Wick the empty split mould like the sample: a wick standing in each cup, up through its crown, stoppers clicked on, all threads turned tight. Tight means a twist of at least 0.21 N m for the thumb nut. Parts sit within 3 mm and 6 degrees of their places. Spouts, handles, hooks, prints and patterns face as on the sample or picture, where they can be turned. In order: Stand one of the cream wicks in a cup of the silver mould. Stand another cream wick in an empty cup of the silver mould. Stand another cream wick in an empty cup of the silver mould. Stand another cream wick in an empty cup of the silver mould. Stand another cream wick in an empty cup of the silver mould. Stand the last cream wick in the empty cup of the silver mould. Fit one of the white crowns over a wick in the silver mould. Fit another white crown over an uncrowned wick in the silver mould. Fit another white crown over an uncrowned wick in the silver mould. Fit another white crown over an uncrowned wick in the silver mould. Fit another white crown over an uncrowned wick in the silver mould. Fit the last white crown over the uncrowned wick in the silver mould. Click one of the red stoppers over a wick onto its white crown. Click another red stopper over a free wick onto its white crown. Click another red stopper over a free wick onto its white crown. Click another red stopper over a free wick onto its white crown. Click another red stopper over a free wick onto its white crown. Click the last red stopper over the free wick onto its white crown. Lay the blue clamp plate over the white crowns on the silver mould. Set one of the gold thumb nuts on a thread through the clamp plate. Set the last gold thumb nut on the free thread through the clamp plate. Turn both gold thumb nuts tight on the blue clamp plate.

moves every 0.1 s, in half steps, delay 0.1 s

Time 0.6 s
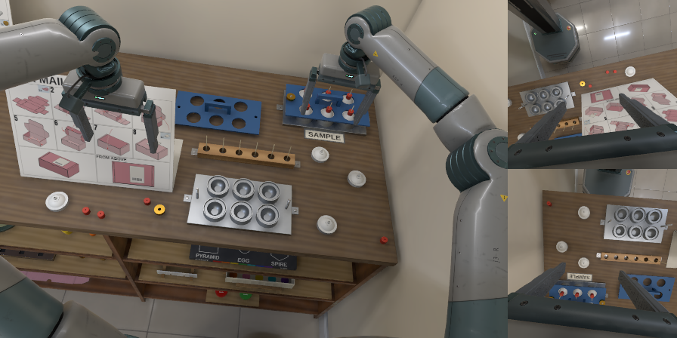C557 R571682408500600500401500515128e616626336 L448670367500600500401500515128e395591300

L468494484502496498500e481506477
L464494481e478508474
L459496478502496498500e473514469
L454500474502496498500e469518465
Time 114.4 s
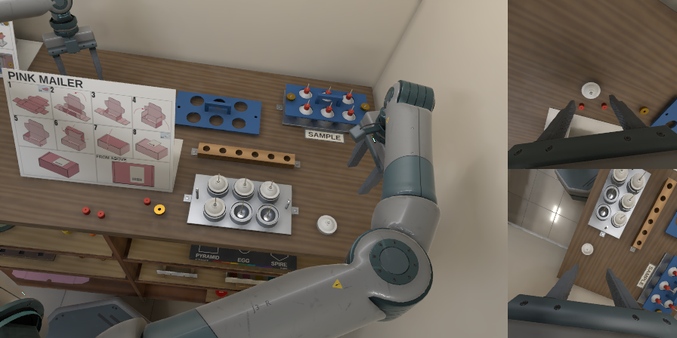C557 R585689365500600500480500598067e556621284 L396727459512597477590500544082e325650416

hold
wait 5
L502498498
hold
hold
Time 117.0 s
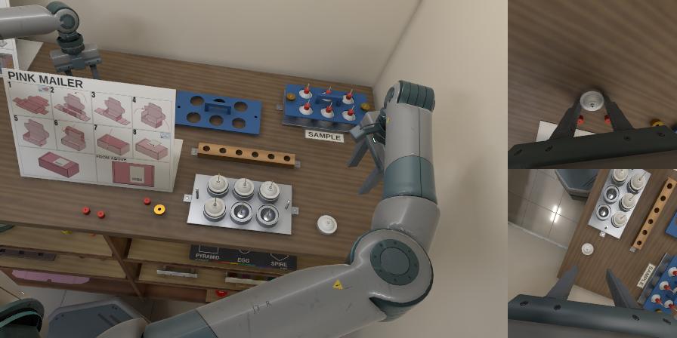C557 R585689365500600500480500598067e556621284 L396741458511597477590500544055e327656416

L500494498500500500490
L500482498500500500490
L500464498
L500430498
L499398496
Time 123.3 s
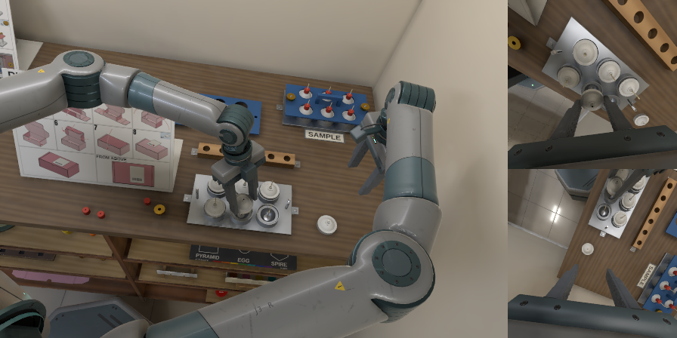C557 R585689365500600500480500598067e556621284 L519723361517597481575500566055e425654394

hold
hold
hold
L496510499
L496524499
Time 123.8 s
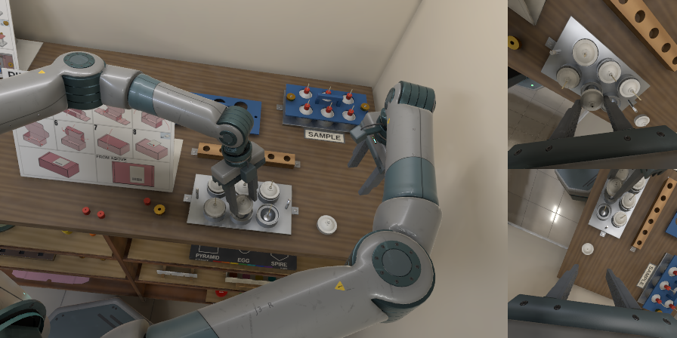C557 R585689365500600500480500598067e556621284 L519724361517597481575500566055e425654394

L498540500
L498544500
L498540500
L496530499
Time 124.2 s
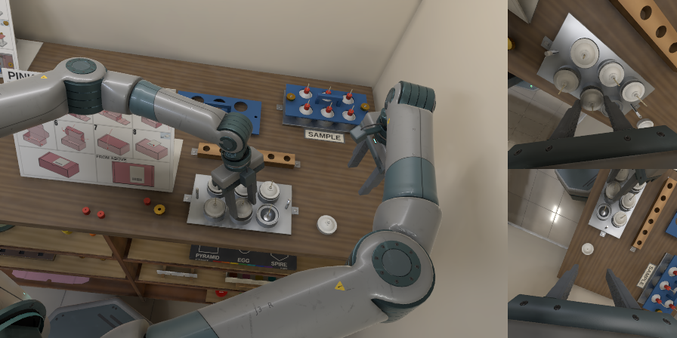C557 R586689365500600500480500598067e556621284 L519730361517597481575500566055e425658393

hold
R496498499 L498506498500500500512
R493508495500496500500
R492524491500492500515 L498498498
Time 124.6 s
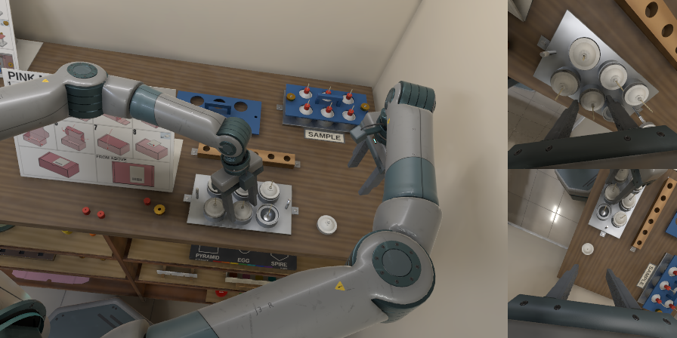C557 R585689365500600500480500598067e556621284 L519733361517597481575500566067e424659393

R489558484500486500500 L498484498
R486590478500482500500 L498468498
R482618473500476500500 L498436500e504464507
R480632471500474500500 L496406501e503442514
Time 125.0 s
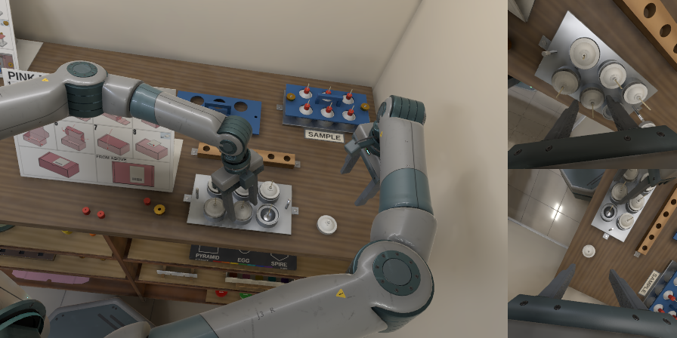C557 R584701362500600500471500596082e558627281 L519729361517597481575500566067e425657393

R478636474500472500500 L495378503
R480630473500474500500 L492364510
R484604481502480500500 L485364529502500502500
R489576486 L478376553503500504500
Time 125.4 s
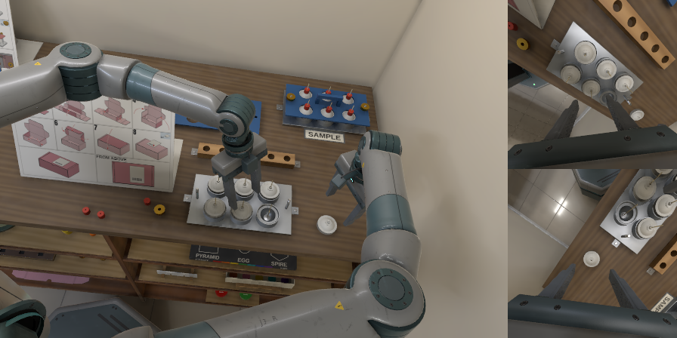C557 R581722358500600500458500591082e558636278 L519710363517597481575500566067e424646396

R493542493 L468404586505500505500
R495520497500498498500 L459434612505500505500
L452462630505500505500e464466532
L450482638507500507500
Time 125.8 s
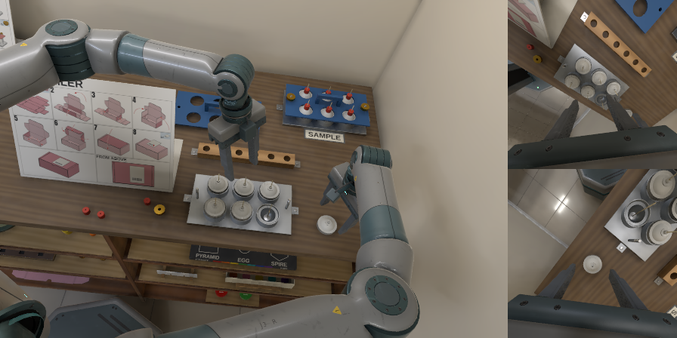C557 R581728358500600500456500590082e558639277 L514697378514598483575500566067e419638401

L449492641507500507500
L448496639507500507500
L446498639507500507500
L442498638509500506500
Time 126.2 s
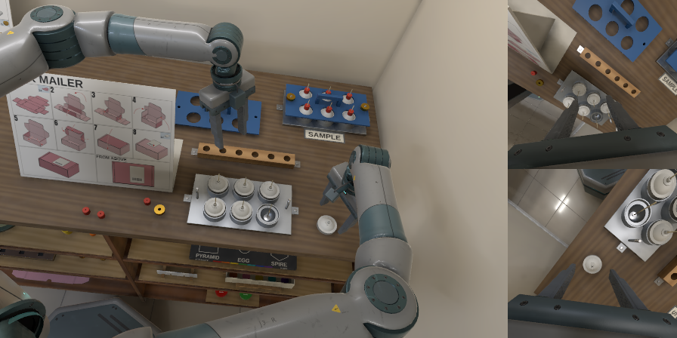C557 R581728358500600500456500590082e558639277 L506696400511599487575501566067e413635406

L434498638509500506500
L427498633509500506500e469488520
L417498627509500506500e462484524
L410498620509500506500
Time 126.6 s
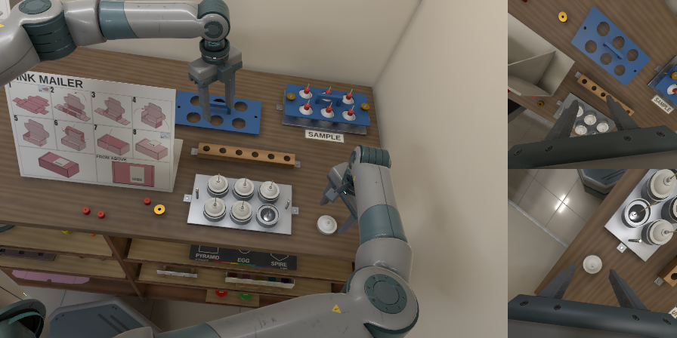C557 R581728358500600500456500590082e558639277 L496697422507599491575500566067e407633409

L398498610509500506500
L387498600507500507500
L376498586507500507500
L368500573507500507500
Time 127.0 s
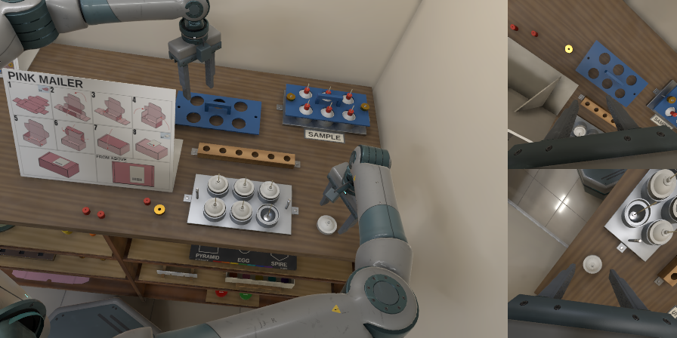C557 R581728358500600500456500590082e558639277 L479697438504600496575500566067e395632415

L367512557507498507500e401504534
L374530543e404512529
L398558531505500505500
L424580519
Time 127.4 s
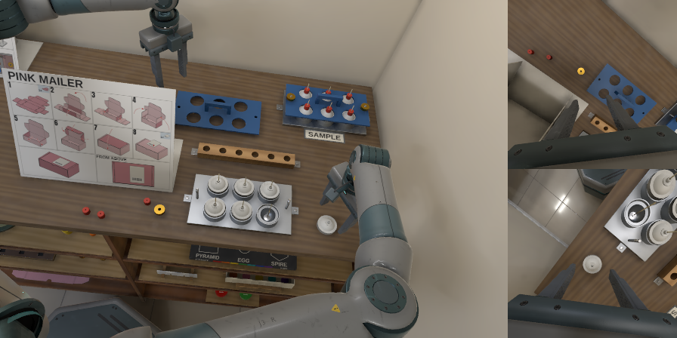C557 R581728358500600500456500590082e558639277 L460701447501600499575500566067e378634420

L455578509
L476564505
L490538500
hold
